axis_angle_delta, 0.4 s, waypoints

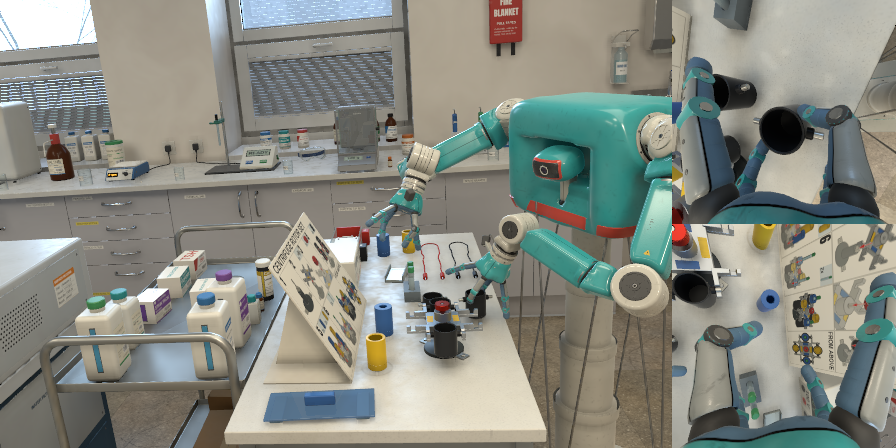R 513 -96 211, 49 16 -85, 31 -95 0, 64, tips 0 -39 123, 96 0 108, 0 38 123, -90 0 114. L 344 0 63, 28 -42 -86, -83 -56 0, 44, tips 0 28 123, 88 0 115, 0 -29 123, -86 0 116. Base. Camera 1091 1239 679, -30 -91 -28, -94 33 -8

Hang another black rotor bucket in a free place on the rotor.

right position: 0.0 0.0 0.0; gripper: 6.4; thumb: 0.0 0.0 0.0; index: 0.0 0.0 0.0; middle: 0.0 0.0 0.0; ring: -0.3 0.0 -0.3
left position: 0.6 1.2 3.8; rotation: 0.01 -0.03 1.00 10.2; gripper: 2.9; thumb: 0.0 -1.9 -0.8; index: -1.0 0.0 0.5; middle: 0.0 2.7 -1.3; ring: 0.3 0.0 0.2
base: 0.0 0.0 0.0
